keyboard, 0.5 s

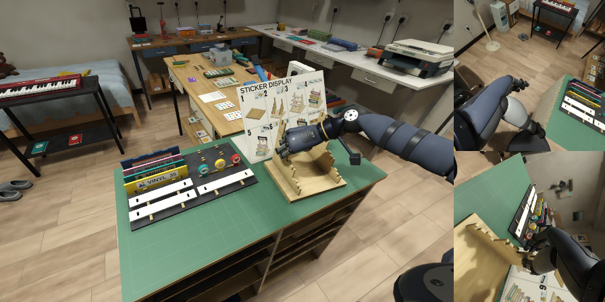R 202 455 508, -20 84 50, -95 -4 -30, 14, tips 15 32 124, 23 62 125, 6 62 125, -10 41 64, -22 40 58. L -423 211 110, 47 78 43, 88 -36 -31, 96, tips 15 12 123, 21 -106 124, 4 -106 125, -13 -107 122, -28 -104 102. Base. Head -20 41. Camera 572, 0 66 75, 100 0 0

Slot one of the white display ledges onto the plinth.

R> d5 r21 s11 ring 0 -1 1
